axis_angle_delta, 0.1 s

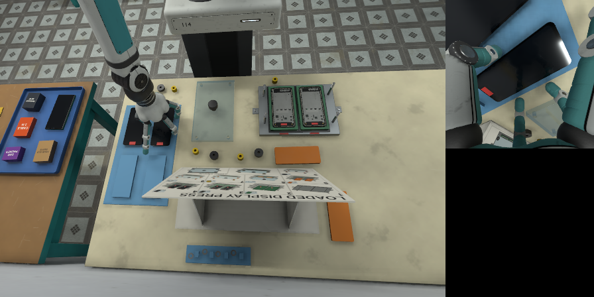R 360 -173 29, 0 0 -100, 2 100 0, 89, tips 0 -52 147, 112 -36 129, 31 42 147, -31 42 147, -113 -37 129. Base. Camera 759 119 739, -39 -10 -92, -3 99 -10

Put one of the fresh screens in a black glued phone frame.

position: 0.0 0.0 -0.4; gripper: 8.9; thumb: 0.0 0.0 0.0; index: 0.0 0.0 -0.1; middle: 0.0 0.0 0.0; ring: 0.0 0.0 0.0; little: 0.0 0.0 0.0
base: 0.0 0.0 0.0
